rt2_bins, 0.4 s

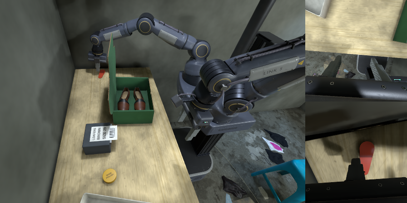R 668 -393 869, 12 -1 -99, -99 10 -12, 0. L 333 298 1081, 10 0 -99, 1 -100 0, 69. Base. Camera 562 570 1515, -23 -67 -71, -97 22 11

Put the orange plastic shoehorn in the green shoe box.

0 109 131 134 130 150 115 162 128 128 128 128 128 128 96 128 128 128
